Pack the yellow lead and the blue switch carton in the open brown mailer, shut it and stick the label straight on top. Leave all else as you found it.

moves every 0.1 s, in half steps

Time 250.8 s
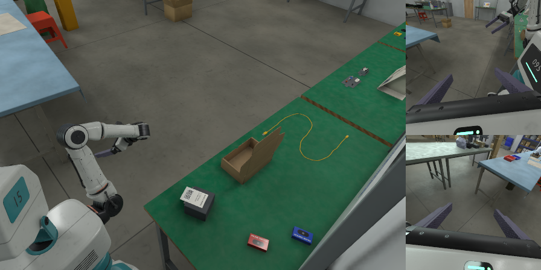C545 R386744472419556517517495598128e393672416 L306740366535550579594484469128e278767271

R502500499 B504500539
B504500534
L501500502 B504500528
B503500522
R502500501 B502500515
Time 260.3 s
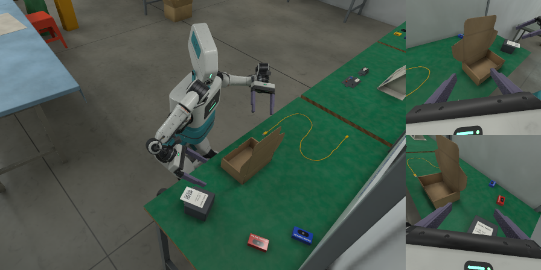C545 R514744434583556493495495400128e502671489 L597741536501558418404477482103e601760642

L592512443515442508490
L594516451515440508500
L598518456515440508491
L600524463515442508500
L598530472515442508490
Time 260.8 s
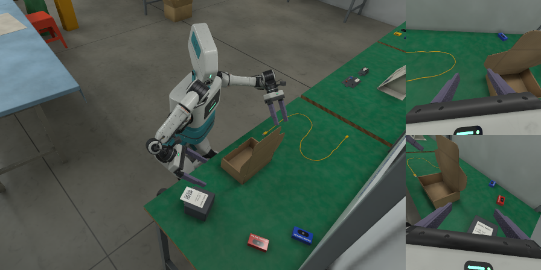C545 R514744434583556493495495400128e502671489 L623747524535571439430476432075e607748624

L599534484515440508500
L599538497515440508491
L595546513515442508500
L591552526515442508490
L586554538515442508500
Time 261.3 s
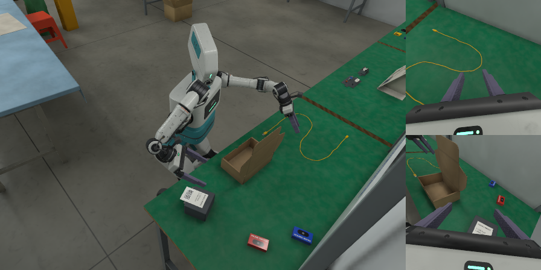C545 R514744434583556493495495400128e502671489 L649759526552581475479484404055e607742608

L578556549517442508491
Re500500500 L569556560517442508500e493482467
L560554564515444508493e494478471
L548546561512452507500e493490475
L535536550510462506500e493498475
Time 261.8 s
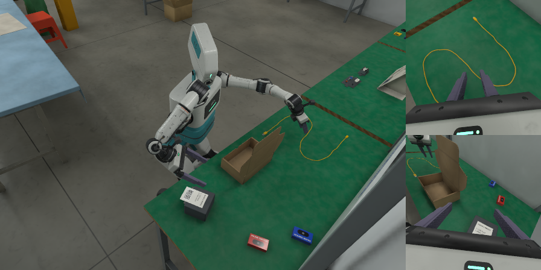C545 R514744434583556493495495400128e502671489 L664772540549586510525497403039e605738599

L518522528507478502500
hold
hold
hold
L517522508500504500500
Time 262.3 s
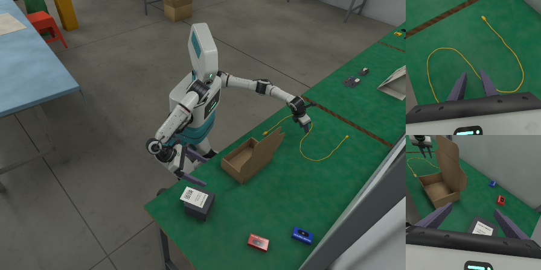C545 R514744434583556493496495400128e502671489 L667775543547586517534500406039e604738597

L533544515500510500500
L538556518498510501500
L535554513498510501500
L523548508
L511540503
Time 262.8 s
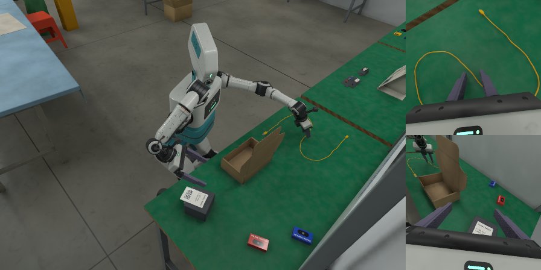C545 R514744434583556493496495400128e502671489 L675789547548587513527500404039e605745601

L507532502
L504524501
L502518501
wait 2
L502518501501500502460
hold
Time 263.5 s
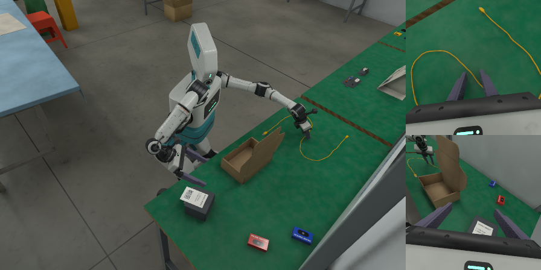C545 R514744434583556493496495400128e502671489 L676791547549586513527500404040e605746601

hold
hold
hold
hold
hold
hold
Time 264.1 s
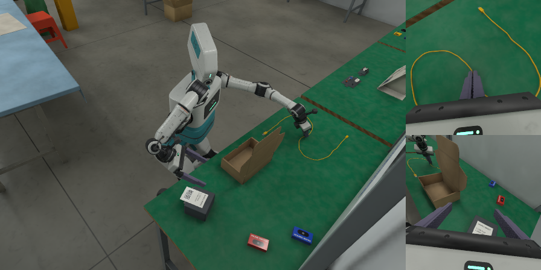C545 R514744434583556493496495400128e502671489 L676791547549586513526500404002e605746601

hold
hold
L497486505494510493500
L490452503489522484500
L484410501483530478500
L477388498481536476500
